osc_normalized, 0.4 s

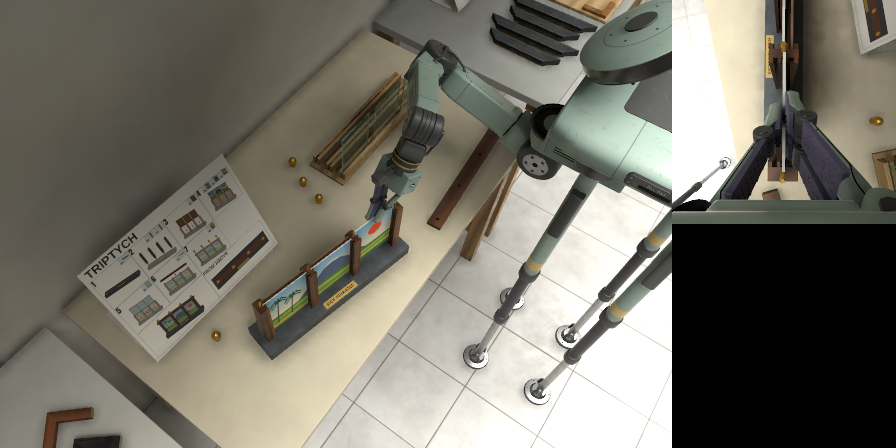R 450 439 222, 10 44 -89, 98 -22 0, 2. Base. Camera 89 1081 1360, 31 -42 -85, -80 -59 0

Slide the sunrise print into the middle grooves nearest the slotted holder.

[0.000, 0.000, 0.000, 0.000, 0.000, 0.000, 0.71, 0.000, 0.000, 0.000]
